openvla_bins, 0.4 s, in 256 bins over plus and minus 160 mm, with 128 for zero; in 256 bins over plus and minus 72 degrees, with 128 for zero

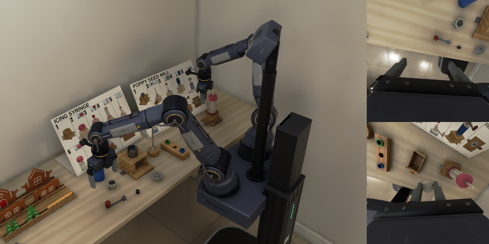R 104 -115 2370, 0 80 59, 31 -56 76, 28. L -320 222 1857, 0 81 59, 60 -47 64, 110. Base. Camera 2322, 1 -81 -59

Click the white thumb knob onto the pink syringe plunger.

159 73 163 128 146 141 0 128 128 128 128 128 128 255 128 128 128
